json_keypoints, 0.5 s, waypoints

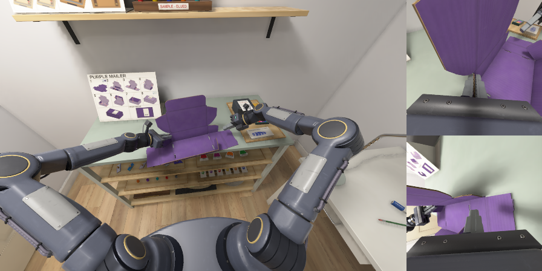R 603 -210 913, 29 68 -68, 11 -73 -68, 0. L 594 121 897, 55 -66 -51, -77 -64 -2, 5. Base. Camera 51 -10 1470, 67 -8 -74, -12 -99 0
{"right": {"points": [568.5, -291.7, 994.4, 601.9, -203.1, 919.9, 604.0, -217.6, 906.3]}, "left": {"points": [527.7, 199.2, 958.3, 584.6, 112.7, 896.4, 603.7, 128.4, 896.8]}, "base": [0.0, 0.0, 0.000]}

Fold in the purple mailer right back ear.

{"right": {"points": [632.9, -272.6, 965.6, 664.5, -180.0, 895.4, 666.4, -193.8, 881.0]}, "left": {"points": [527.3, 198.3, 950.7, 585.4, 114.3, 886.9, 600.8, 127.1, 887.2]}, "base": [-0.1, 0.0, 0.000]}
